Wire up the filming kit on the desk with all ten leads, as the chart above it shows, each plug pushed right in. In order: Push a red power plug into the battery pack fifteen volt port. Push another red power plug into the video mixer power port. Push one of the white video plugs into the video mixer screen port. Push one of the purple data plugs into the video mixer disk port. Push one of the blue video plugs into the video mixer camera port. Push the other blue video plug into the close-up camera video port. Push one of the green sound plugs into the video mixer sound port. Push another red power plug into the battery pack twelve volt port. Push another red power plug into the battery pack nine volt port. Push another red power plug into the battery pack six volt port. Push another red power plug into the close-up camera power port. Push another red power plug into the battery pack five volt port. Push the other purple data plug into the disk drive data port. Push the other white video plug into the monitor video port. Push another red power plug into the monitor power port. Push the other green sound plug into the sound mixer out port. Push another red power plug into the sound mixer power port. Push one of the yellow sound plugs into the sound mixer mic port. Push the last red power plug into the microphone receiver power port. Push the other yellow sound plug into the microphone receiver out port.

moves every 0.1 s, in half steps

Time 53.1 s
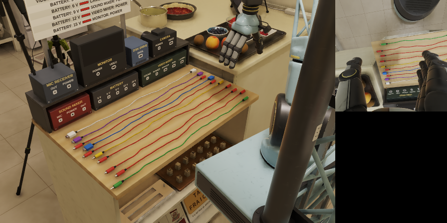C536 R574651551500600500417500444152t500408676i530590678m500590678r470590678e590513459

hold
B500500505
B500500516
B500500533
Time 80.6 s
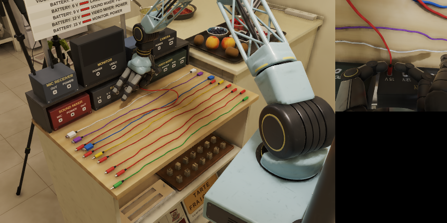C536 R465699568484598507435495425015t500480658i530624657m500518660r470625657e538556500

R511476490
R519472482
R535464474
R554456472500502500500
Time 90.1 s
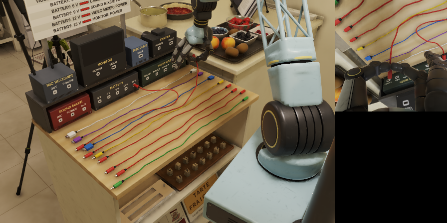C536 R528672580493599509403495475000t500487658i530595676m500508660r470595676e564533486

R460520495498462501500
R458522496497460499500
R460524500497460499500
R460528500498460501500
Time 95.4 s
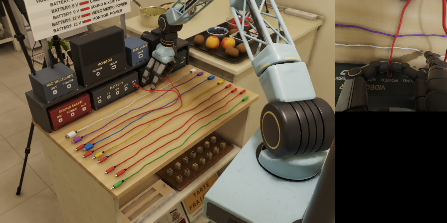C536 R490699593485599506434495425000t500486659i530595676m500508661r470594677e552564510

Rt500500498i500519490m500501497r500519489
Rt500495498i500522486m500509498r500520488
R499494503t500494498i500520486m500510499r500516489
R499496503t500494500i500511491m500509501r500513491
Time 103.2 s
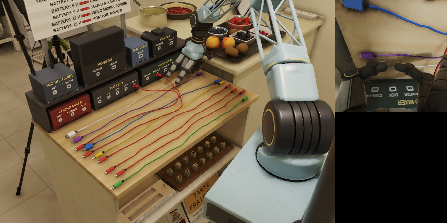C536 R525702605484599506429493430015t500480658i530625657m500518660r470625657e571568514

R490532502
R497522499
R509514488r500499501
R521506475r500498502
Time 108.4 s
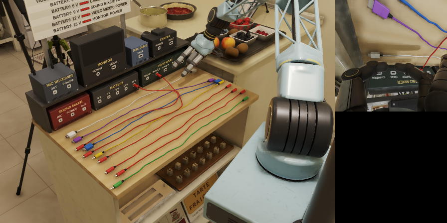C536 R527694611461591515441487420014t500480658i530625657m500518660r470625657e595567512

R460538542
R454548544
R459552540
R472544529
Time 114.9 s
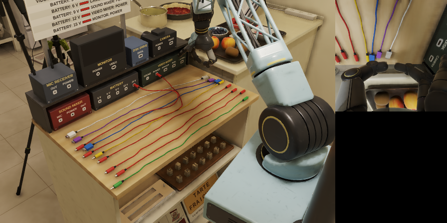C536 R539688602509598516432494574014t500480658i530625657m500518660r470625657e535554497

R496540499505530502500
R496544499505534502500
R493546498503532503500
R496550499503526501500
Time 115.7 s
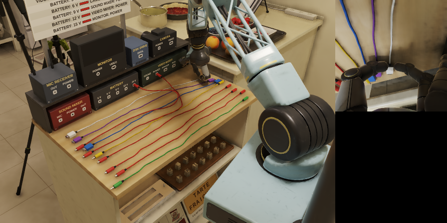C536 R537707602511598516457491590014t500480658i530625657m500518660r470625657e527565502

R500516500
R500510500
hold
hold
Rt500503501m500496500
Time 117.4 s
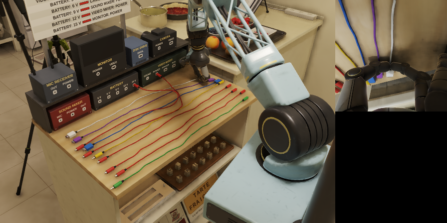C536 R537706602511598516457490590000t500486658i530620661m500507661r470619661e527565501

R488452490i500492506r500492506
R486450486i500493505r500493505
R486456486i500494504r500495504
R492470490
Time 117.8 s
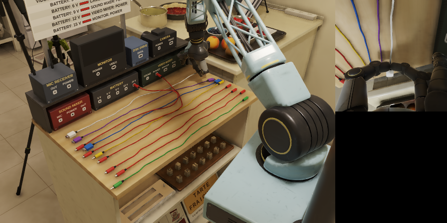C536 R535697599511598516457490590000t500486658i530611667m500508661r470611667e527558497

R493482494
R497490497r500501499
hold
hold
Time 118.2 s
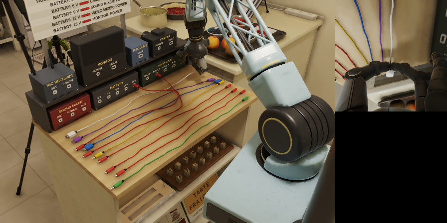C536 R534694599511598516457490590000t500486658i530610668m500508661r470611668e526557495

Rr500499500
hold
R503496497500498500500t500504498m500493496
R507488491500494500500t500507496i500497502m500489493r500497502
R515482482500488500500t500508495i500492504m500487492r500493504
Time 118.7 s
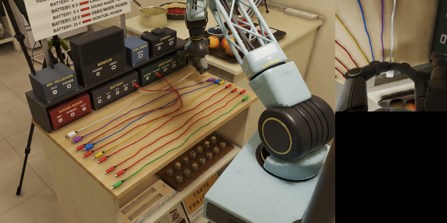C536 R535693598511598516454490588000t500487658i530608669m500507661r470608669e527555495

R524478472500480500500i500492505r500492505
R526476471498472501500t500509494i500492505m500485490r500492505
R521474475499466503500t500511494i500493504m500483489r500492504
R513476483499462503500t500512492m500481487e545464488
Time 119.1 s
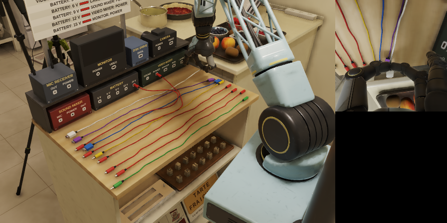C536 R539688592507598518437490577000t500487658i530598675m500507661r470598675e535547491

R507476485498462501500i500498501
R502476489496462501500t500513492m500479486r500500501
R503476490496462501500i500501499r500502499
R502476493499462503500t500514491m500478485
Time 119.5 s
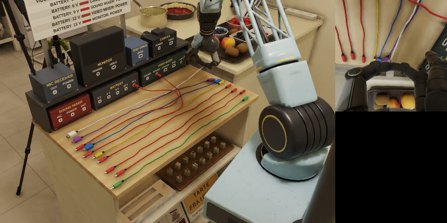C536 R540684590502598518420491560000t500487658i530597675m500507661r470598675e543541490

R495478493499462503500m500477484
R492480495496462501500t500515490
R490482495496462501500m500476483r500499500
R487484494498462501500t500516490i500499501m500476482
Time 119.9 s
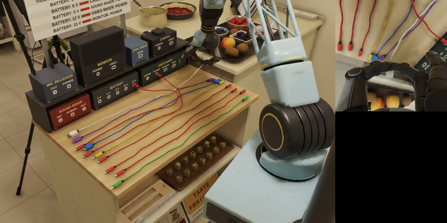C536 R538680589495599516406490533000t500487658i530598675m500507661r470597675e551538489

R483486494499462503500i500498501m500475482r500498501
R479492495498462501500t500516489
R478498499496462501500i500498501r500498501
R475502501496462501500
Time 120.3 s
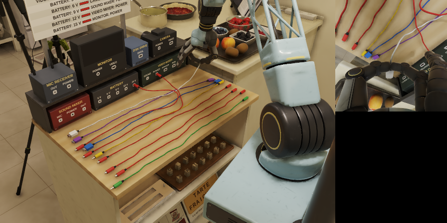C536 R534678588491599513401490506000t500488658i530596676m500507661r470596676e557538490

R477504502498462501500i500499501
R475508503498462501500
R472512504498462501500i500499500
R472514506498462501500
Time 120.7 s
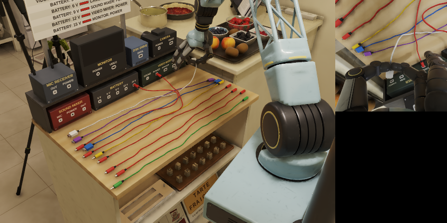C536 R528680589488599509403490479000t500488658i530594676m500507661r470595676e560541493

R473514508498464501500
R474514510498464501500
R470518511498462501500
R471518513498462501500
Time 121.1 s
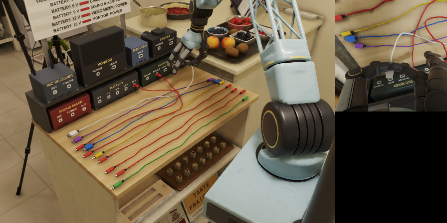C536 R522683590486599504412490454000t500488658i530594676m500507661r470595676e562546498

R471518513497462499500
R470520511497462499500
R472522510499462498500
R468530512500470500500
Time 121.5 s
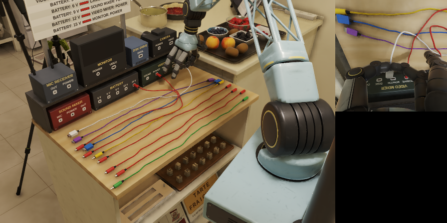C536 R517687593487599499427490432000t500488658i530594676m500507661r470595676e562553504

R462544512
R460552513500496500500
R467542514t500513492i500499501m500479486r500498501
R480526514t500511493i500498501m500482488
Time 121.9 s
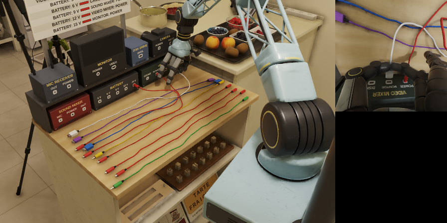C536 R509696595487599498430490429000t500487658i530594677m500507661r470594676e557562509

R488516509t500508495i500497501m500487492r500497502
R494508507i500499500r500499501
R497504503i500501500
Ri500502499r500501499
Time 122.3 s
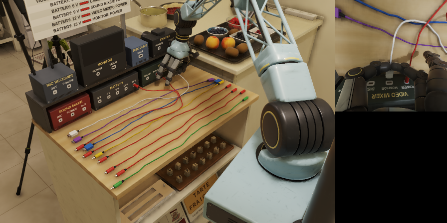C536 R508698597487599498430490429000t500487659i530593677m500507661r470593677e556564511

hold
hold
R493500505
R485504512r500501500
R480506516
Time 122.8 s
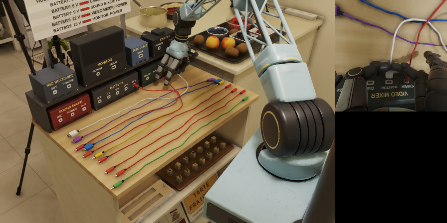C536 R507698597487599498430490429000t500487659i530594676m500507661r470594676e555566511

R481504518
R484504514
R487504511
R488504509
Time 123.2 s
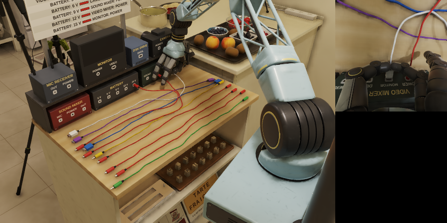C536 R504699600487599498430490429000t500487659i530594676m500507661r470595676e553569513

R490504508
R488504509t500509494i500501500m500485491
R487504511t500511493m500483489
R485498512506498504500t500512492m500481487
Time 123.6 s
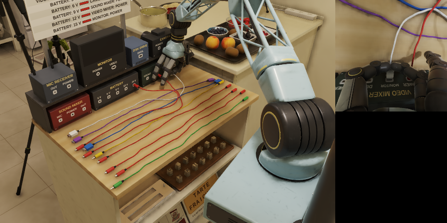C536 R503701601487599498430490429000t500487659i530595676m500507661r470595676e552571514

R486496514509496507500t500514491m500478485
R487494511t500515490m500476483
R492496507t500517489m500474481
hold
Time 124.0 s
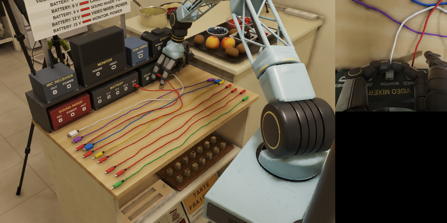C536 R502701602485599501431490428000t500487659i530595676m500507661r470595676e554570513

hold
R488492509504500505500
R487488511507498506500
R486488514507498506500
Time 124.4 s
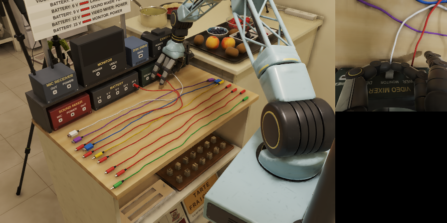C536 R502700603483598502432490427000t500487659i530595676m500507661r470595676e555570513

R486490514
hold
R485494512
Re491502499
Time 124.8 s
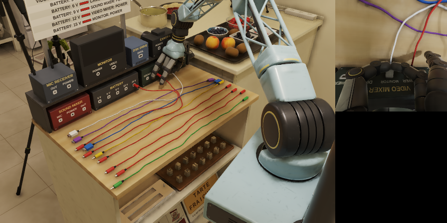C536 R502700603482598503432490427000t500487659i530595676m500507661r470595676e555569513

hold
hold
hold
R488494509t500514491i500499500m500478485r500499500
R491494505t500512492m500481488
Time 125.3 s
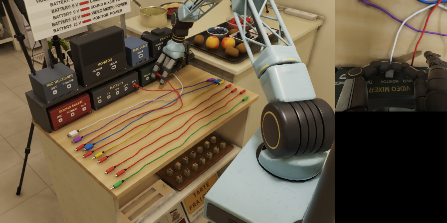C536 R502700603482598503432490427000t500487659i530595676m500507661r470594676e555569513

R491492505t500510494m500484490
R490490508t500509494m500486491
R487490511t500508495m500488493
R484494514t500507495m500489493r500501500
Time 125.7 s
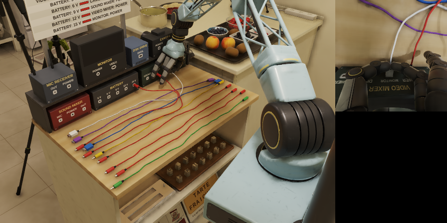C536 R501699603482598503432490427000t500487660i530594676m500507662r470594676e555569513

R486494514m500489494
R487494511t500507495m500489494
Rm500490494
Rt500506496
hold
R491494505m500491495
